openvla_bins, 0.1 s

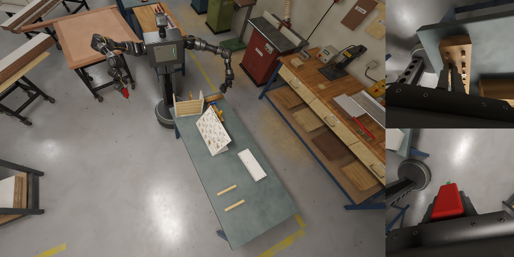R -575 -304 1356, -4 48 88, -48 76 -43, 42. L 324 -427 1962, -37 44 82, 3 88 -47, 7. Base. Camera 1575, 4 -48 -88

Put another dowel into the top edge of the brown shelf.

128 128 128 128 128 128 75 128 128 128 128 128 128 0 128 128 128
